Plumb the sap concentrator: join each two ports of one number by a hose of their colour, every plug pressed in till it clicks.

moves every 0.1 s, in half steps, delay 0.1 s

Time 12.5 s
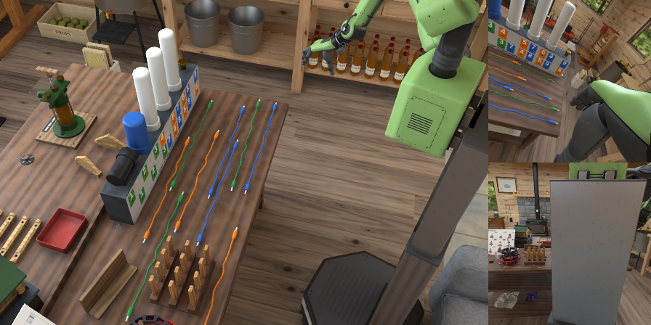C550 R568798618500600500415500553096t515488623i521606624m504606625r487607622e622684607

hold
Rm500498500
Ri498500500m500481499r500489501
Ri496500500m500456485r500458494
Ri495500500m502444462r502436467
Ri496500500m502457456r503447447
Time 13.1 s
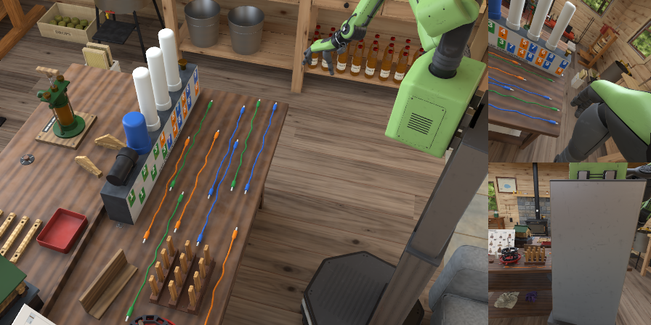C550 R568798618500600500415500553082t515488623i518606624m504563611r488565615e622684607

Rm502480467r502475456
Rr501495477
Rm500498493r500499493
Rm500500495r500500495
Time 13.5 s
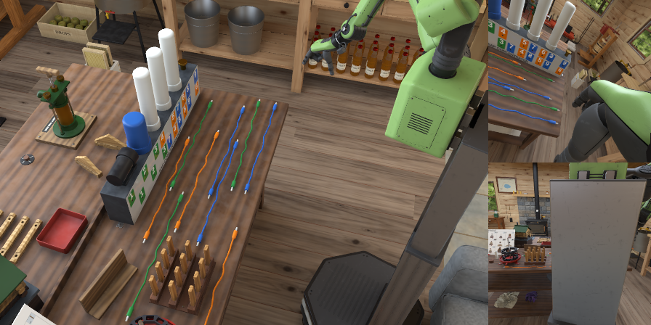C550 R568798618500600500415500553072t515488623i515605624m506543578r490539570e622684607

R500502500r500501496
R500510500e500510500
R500522500e500524500
R499536498e500536500
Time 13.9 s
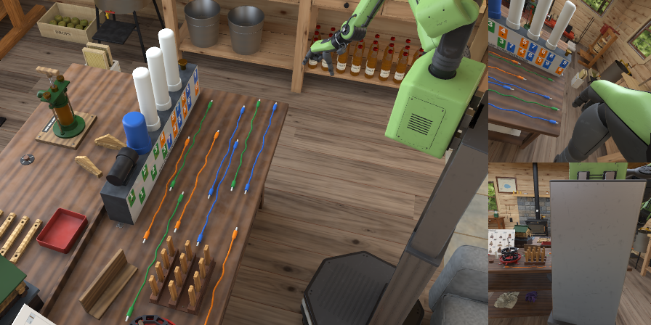C550 R569800618500600500415500553072t515488623i515605624m506544574r490540566e622686607

R500544500e497544499
R498554501e490548498
R498558501e486550498
R499556498e488550499
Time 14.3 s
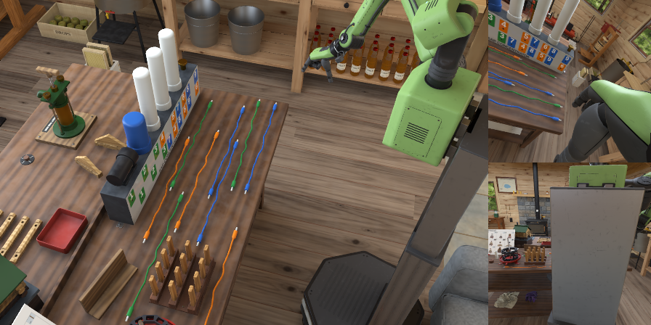C550 R569808619501600500416501554072t515488623i515605624m506544574r490540566e622693607

R499550498e497548499
R500550500e497548499
R500548500e498548501
R500548500e500548500
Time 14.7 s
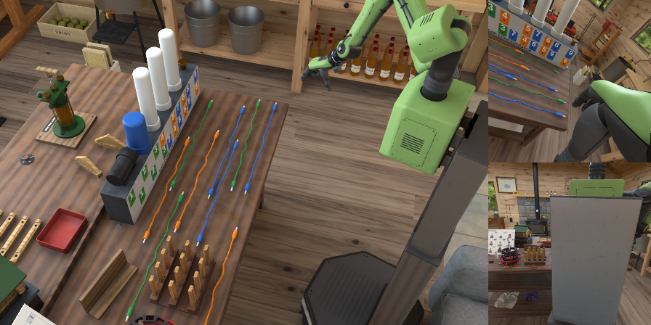C550 R569819618501600500416501554072t515488623i515605624m506544574r490540566e621703606

R500546500e500546500
R500550500e497548499
R499550498e497548499
R499550498e496548500
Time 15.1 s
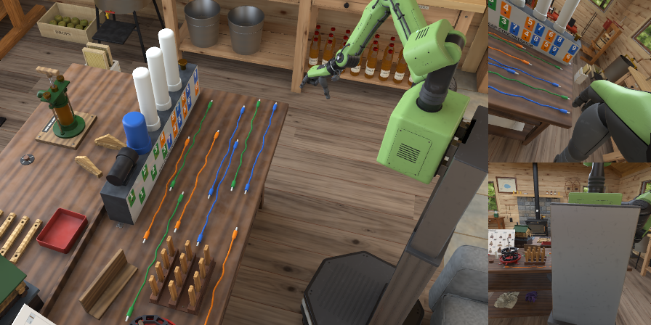C550 R569830618501600500416501554072t515488623i515605624m506544574r490540566e621716606

R500550500e497548499
R500548500e500546500
R500548500e500546500
R500548500e497546499
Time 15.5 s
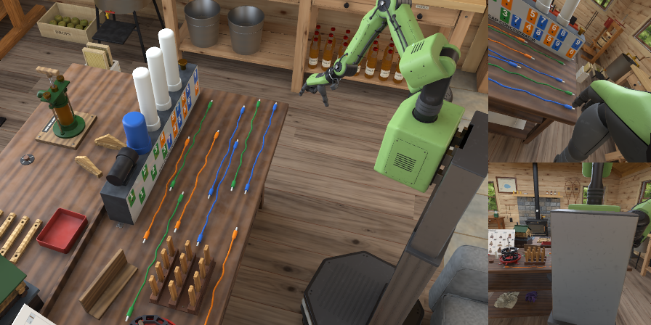C550 R569839618501600500416501554072t515488623i515605624m506544574r490540566e621724606

R500546500e500546500
R498540501e509544500
R500528500e512534501
R500516500e505518502
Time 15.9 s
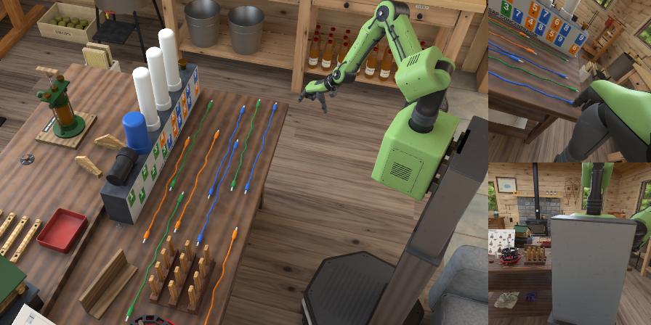C550 R568848619500600500415500553072t515488623i515605624m506544574r490540566e622735607

hold
hold
hold
hold
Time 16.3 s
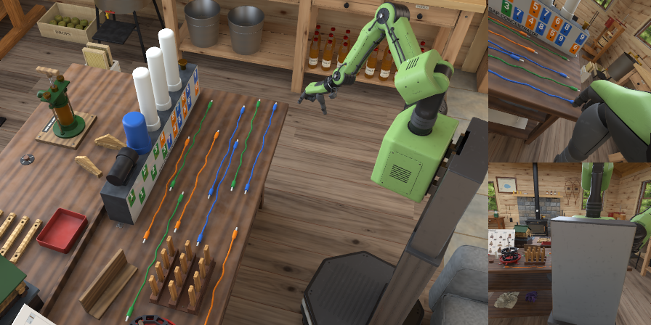C550 R568849618500600500415500553072t515488623i515605624m506544574r490540566e622735607

E499500
E484500
E456499
E420498
E392498
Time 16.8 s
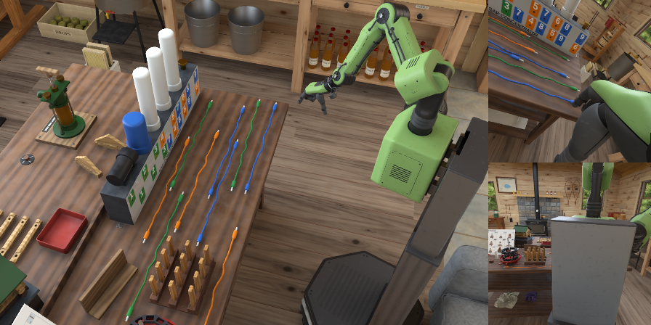C550 R568849619500600500415500553072t515488623i515605624m506544574r490540566e622735607

E378497
E384498
E409498
E444499
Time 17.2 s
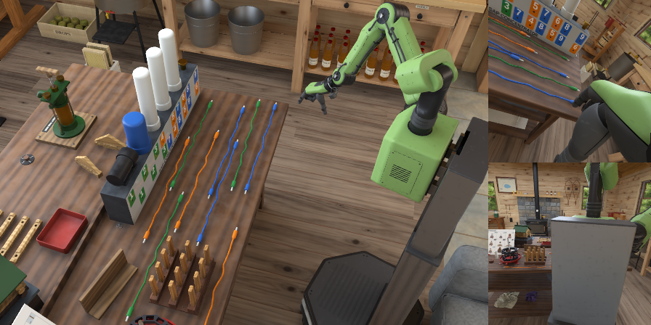C550 R568849619500600500415500553072t515488623i515605624m506544574r490540566e622735607

hold
hold
hold
hold
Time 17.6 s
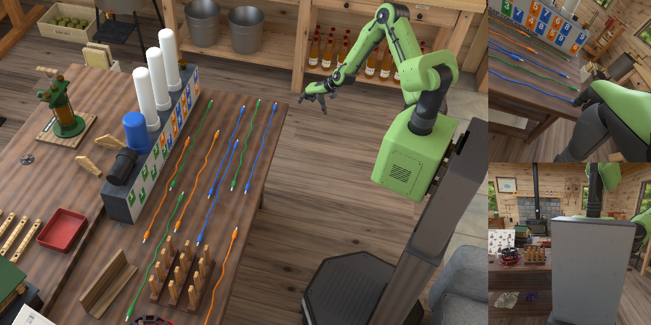C550 R568849619500600500415500553072t515488623i515605624m506544574r490540566e622735607

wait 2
R507466503498506514500t500505501i500489501
R513436510497510529500t500512501i500483499
R530432517502514538500i500484497
R542452524509514536500t500512499i500486487
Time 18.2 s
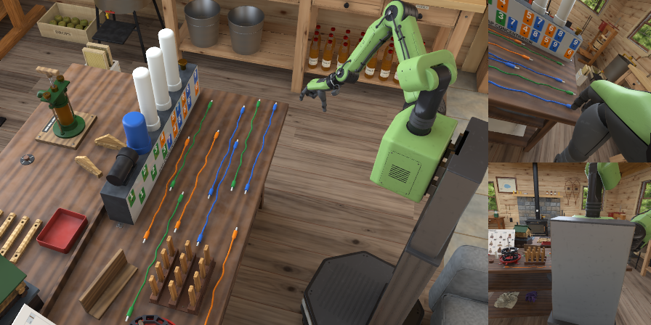C550 R569841620488599499419490557057t515496624i515591624m506544574r490540566e643737610

R543474520515514532500t500510493i501488484
R543492511520512524500t500513486i501490487
R539506495521512517500t501511484i501491494
R530522476514508514500t501511488i501490499
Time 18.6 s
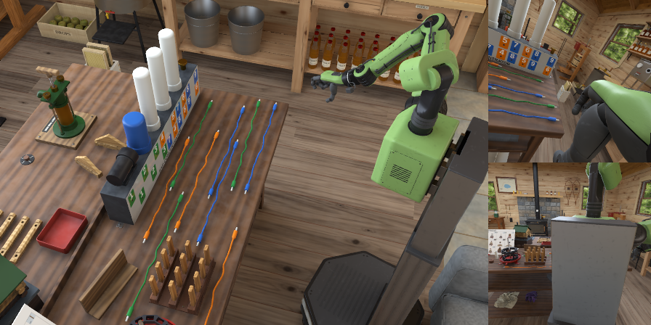C550 R577836624469595510427470562037t516508618i516577609m506544574r490540566e669754610

R515532463506506518500t501512494i501489500
R500538459496510520500t501511498i501495500
R486538455490514524500t501511499i500496500
R477540451486516522500t500503499i500496498r500500499
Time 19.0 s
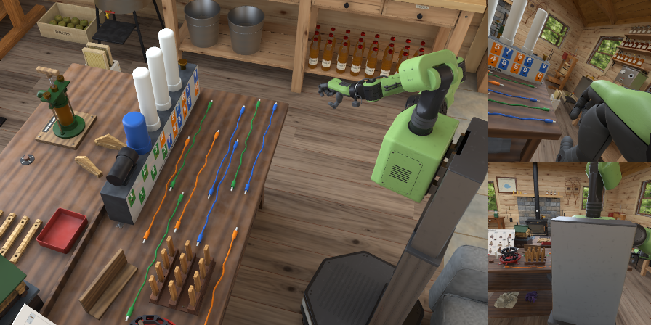C550 R580841618459589517436458564017t517523607i517566608m506543574r490540566e688792598

R467542445483516521500t499493500i500499500r500500499
R458544439482516516500t500499500i500499500r501500500
R451546436479516513500t501502501r500500501
R445546436477512508500t501504500
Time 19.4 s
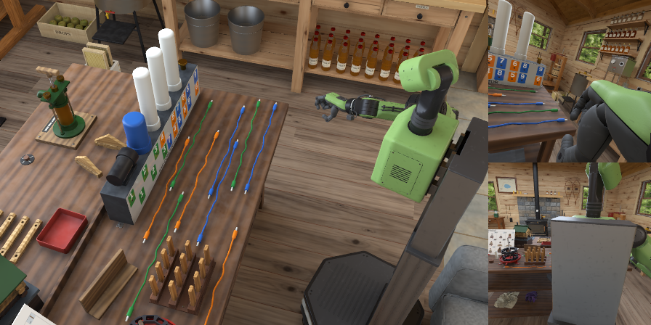C550 R574849607448584513450458576017t516522606i518565608m506543574r490540566e684830573

R438550431477508503500t500504500
R431554426475504498500t500505498i501494498r500500499
R435554427475500492500t500500499i500499500
R445550436480496490500t501503498i501496498
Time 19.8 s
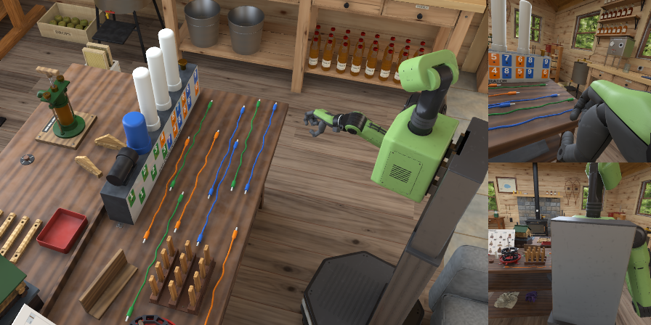C550 R559860591447585501456472585008t517530606i518562607m506543574r490540566e658852540

R464536457488496493500t500500501i499503501
Rr500500501
R497502497498500499500
R500500500i500501500
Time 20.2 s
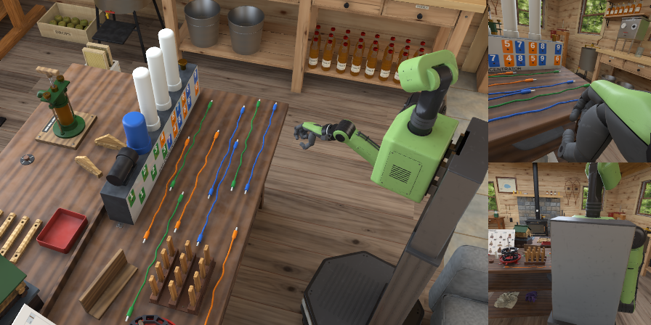C550 R553866584451587493453480586009t518530606i518564608m506543574r490540566e651854533

hold
B500500497
B500500489
B500500478
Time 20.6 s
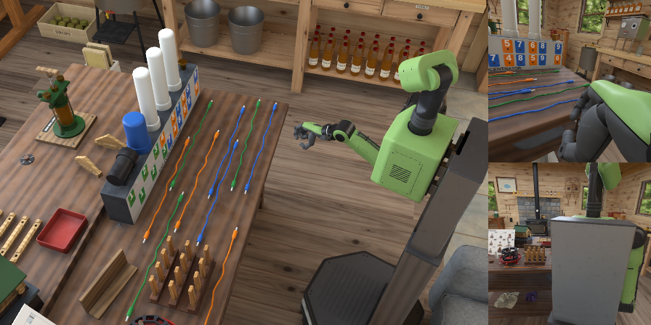C550 R553867584451587493454481586009t518530607i518564608m506543574r490540566e651854533

B500500467
B500500457
R502500501 B500500448
B500500440
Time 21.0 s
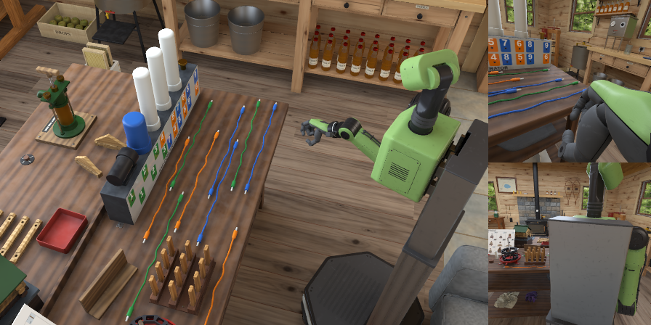C550 R564867592450587498463481591009t518530607i518564608m506543574r490540566e656854530

B500500433
B500500427
B500500421
R502498500 B500500417
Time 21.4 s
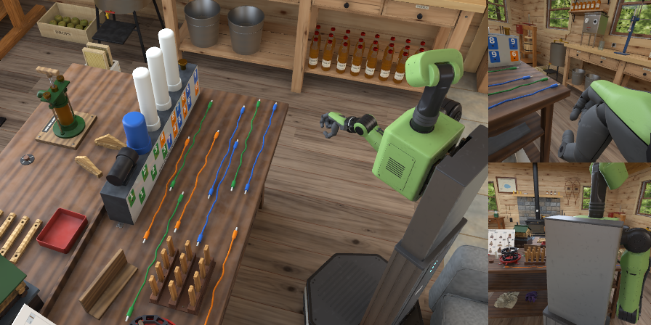C550 R583867602451587506478480596009t518530607i518564608m506543574r490540566e663854527

B500500415
R502500500 B500500414
B500500415
B500500416
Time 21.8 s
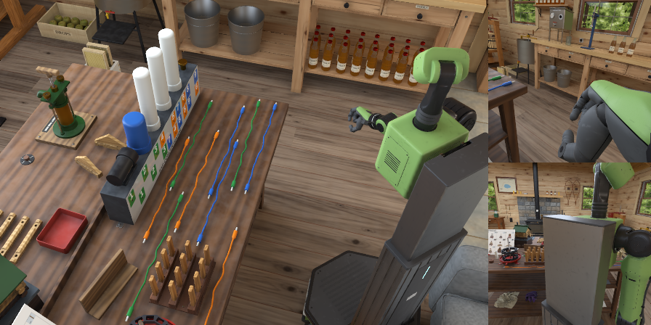C550 R612866611453587518502480598009t518530607i518564608m506543574r490540566e672854519

B500500419
B500500423
B500500429
B500500437
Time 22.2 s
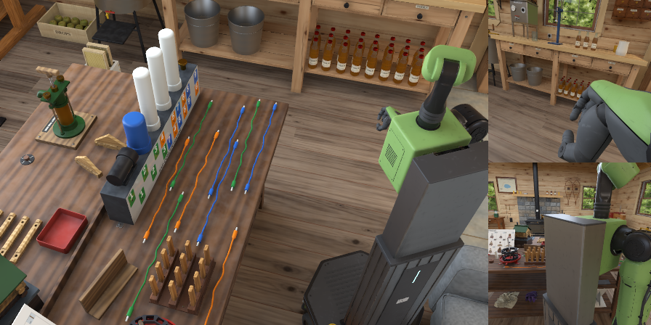C550 R642867612459587528524480595009t518530607i518564608m506543574r490540566e679854509

R498500501 B500500444
B500500453
B500500462
B500500473
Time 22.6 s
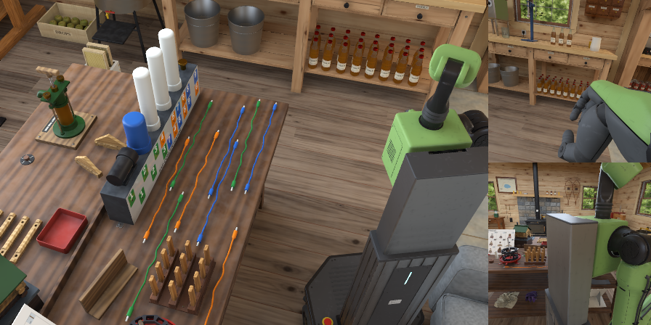C550 R662867609464587535540480590009t518530607i518564608m506543574r490540566e682854501

R498500501 B500500483
B501500493
B507500499
B518500501
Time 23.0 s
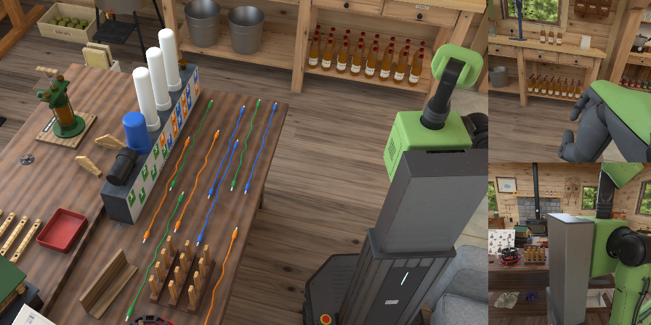C550 R669867608466587537545480587009t517530607i518564608m506543574r490540566e682854499

B532500501
B544500501
B554500501
B561500500
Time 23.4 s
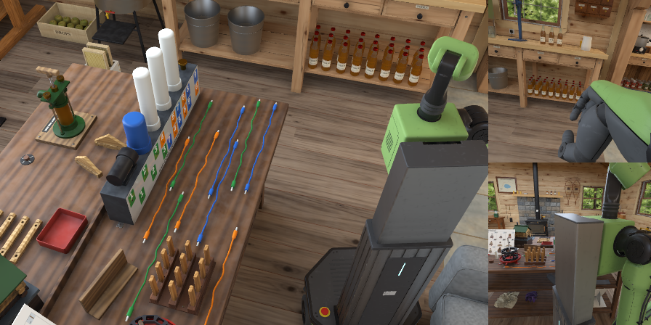C550 R668866622466587537544480587009t517530607i518564608m506543574r490540566e682854516

R498500501 B566500500
B568500500
B568500500
B564500500
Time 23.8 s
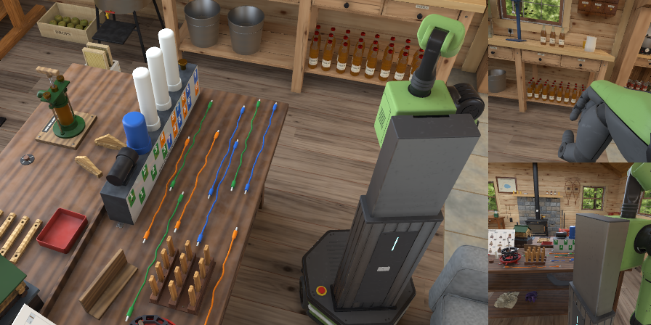C550 R667867649466587537544481588009t517530607i518564608m506543574r490540566e680854543

B559500500
B550500500
B540500500
B527500500
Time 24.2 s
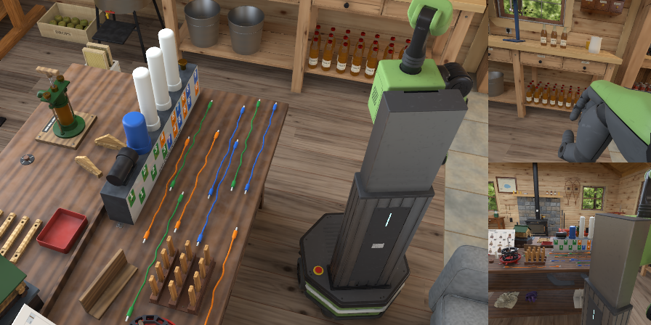C550 R666867670466587536544481588009t517530607i518564608m506543574r490540566e679854561

B514500500
B504500502
B500500506
B499500512
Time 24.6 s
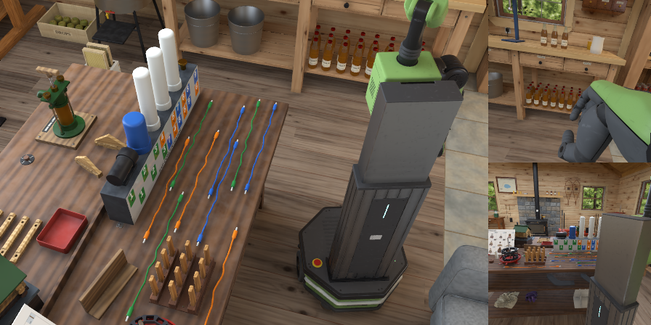C550 R665867678466587536544481588009t517530607i518564608m506543574r490540566e679854569

B500500519
B500500526
R498500501 B500500532
B500500537
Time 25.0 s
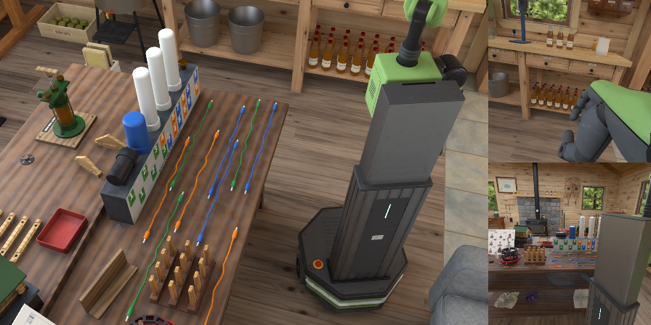C550 R659867679464587535540481590009t517530607i518564608m506543574r490540566e678854571

B500500542
R498500501500500500500 B500500548
B500500554
B500500559
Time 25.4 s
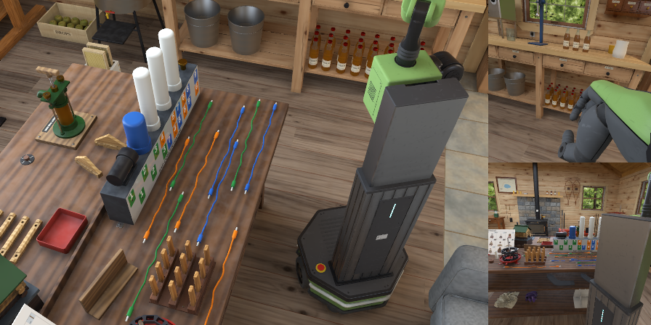C550 R644867681460587530529481594009t517530607i518564608m506543574r490540566e676854576

B500500563
B500500567
B500500571
R498500500 B500500575
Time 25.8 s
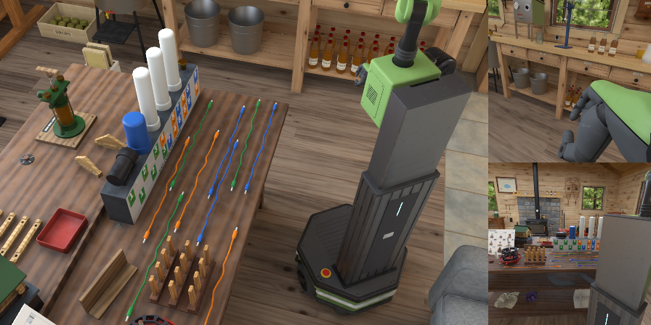C550 R619866681455587522510481598009t517530607i518564608m506543574r490540566e670854586

B500500579
B500500582
B500500585
B500500587
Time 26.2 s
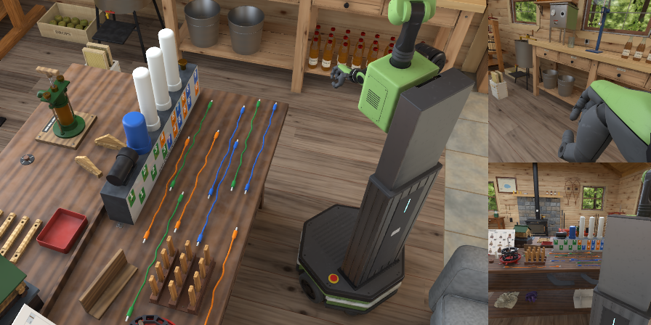C550 R594867677452587512490481598009t517530607i518564608m506543574r490540566e664854592

B500500589
B500500590
B500500591
B500500591
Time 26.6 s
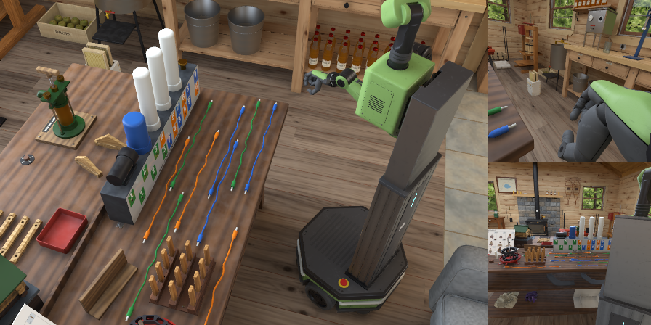C550 R565867664450587500466481592009t517530607i518564608m506543574r490540566e654854599

B500500592
B500500591
B500500590
B500500589
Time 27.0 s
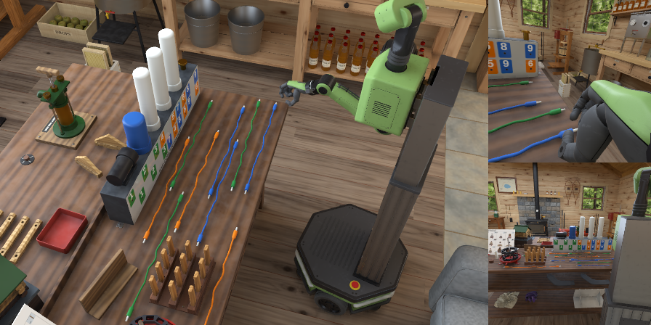C550 R536867640452587485441481578009t517530607i518564608m506543574r490540566e638854604

B500500588
B500500585
B500500582
B500500579
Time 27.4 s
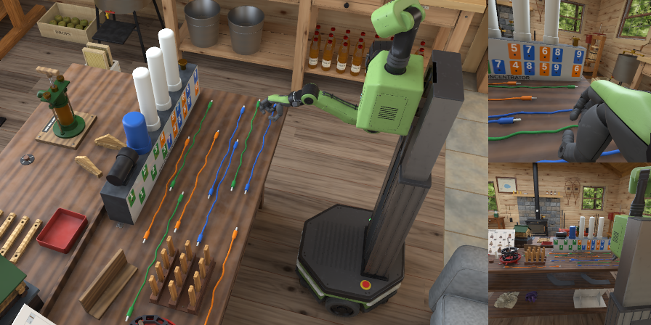C550 R520867617456587475425481564009t517530607i518564608m506543574r490540566e629854604

B500500576
B500500572
B500500568
B500500564
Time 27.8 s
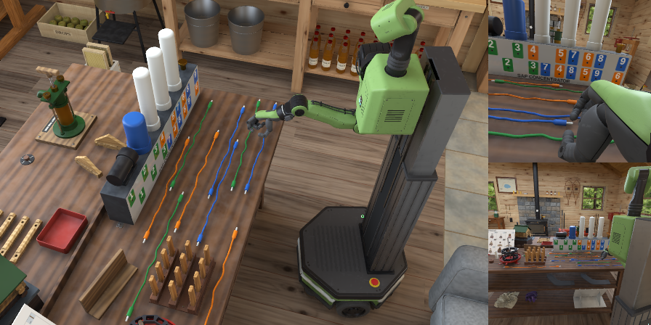C550 R509867592463587467413481546009t517530607i518564608m506543574r490540566e618854603

B500500559
B500500553
B500500548
B500500542
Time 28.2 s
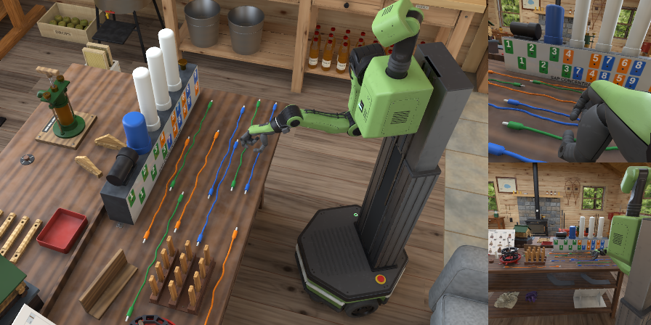C550 R505867570469587461407481531009t517530607i518564608m506543574r490540566e610854600

R501500502 B500500537
B500500531
B500500525
B500500519
